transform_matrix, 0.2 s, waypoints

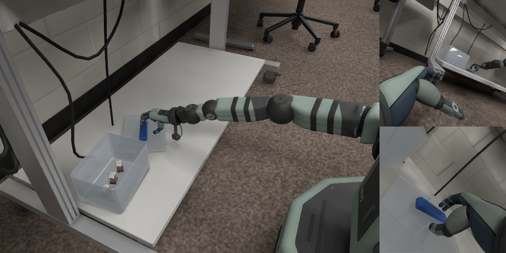R 804 -204 187, 49 4 -87, 87 8 49, 42, tips 13 14 104, 20 68 106, 5 69 105, -8 34 55. L 400 190 104, 33 -93 -14, -92 -29 -25, 81, tips 13 10 103, 18 -89 104, 3 -89 105, -11 -90 102. Camera 306 474 891, 33 -69 -64, -90 -44 0
right matrix: -0.084 0.866 0.492 0.804 0.996 0.076 0.036 -0.204 -0.007 0.494 -0.870 0.187; gripper: 0.042; thumb: 0.013 0.014 0.104; index: 0.020 0.068 0.106; middle: 0.005 0.069 0.105; ring: -0.008 0.034 0.055
left matrix: -0.193 -0.925 0.328 0.400 -0.213 -0.287 -0.934 0.190 0.958 -0.250 -0.142 0.104; gripper: 0.081; thumb: 0.013 0.010 0.103; index: 0.018 -0.089 0.104; middle: 0.003 -0.089 0.105; ring: -0.011 -0.090 0.102

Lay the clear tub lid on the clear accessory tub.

right matrix: -0.084 0.867 0.491 0.799 0.996 0.077 0.035 -0.205 -0.007 0.492 -0.870 0.181; gripper: 0.049; thumb: 0.013 0.007 0.105; middle: 0.005 0.068 0.105; ring: -0.008 0.034 0.056
left matrix: -0.193 -0.925 0.328 0.400 -0.214 -0.287 -0.934 0.190 0.958 -0.251 -0.142 0.104
